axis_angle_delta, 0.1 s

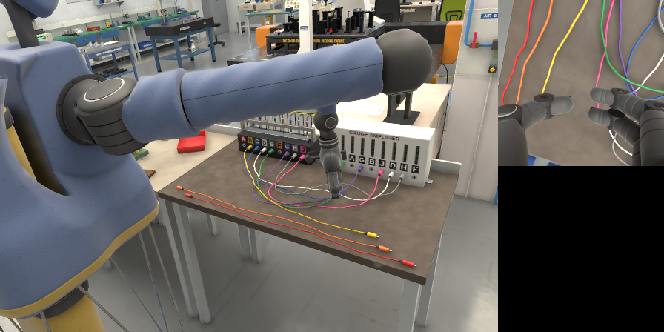R 653 -475 87, 1 -13 -99, 90 42 -4, 21, tips 0 -22 158, 15 21 160, -15 21 160. Base. Camera -346 -898 779, 70 55 -47, 57 -81 -10

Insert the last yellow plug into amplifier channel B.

position: -2.2 -5.2 -0.2; rotation: -0.09 -0.13 -0.99 6.6; thumb: 0.0 0.0 0.0; index: 0.0 0.0 0.0; middle: 0.0 0.0 0.0
base: 0.0 0.0 0.0
